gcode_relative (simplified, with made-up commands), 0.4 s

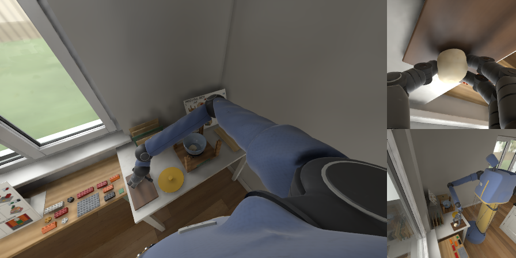R 609 163 42, 35 30 -89, -64 77 0, 37, tips 0 -30 177, 15 30 179, -15 28 179. Base. Head -23 47. Camera 131 -35 915, 62 -27 -74, -40 -92 0

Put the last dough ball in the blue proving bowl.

G91 G1 X1.1 Y-9.9 Z43.6 A0.2 B0.1 C-2.8 S20.3
M100 (thumb) 0.0 1.0 -0.1
M100 (middle) 0.0 -1.7 -0.1
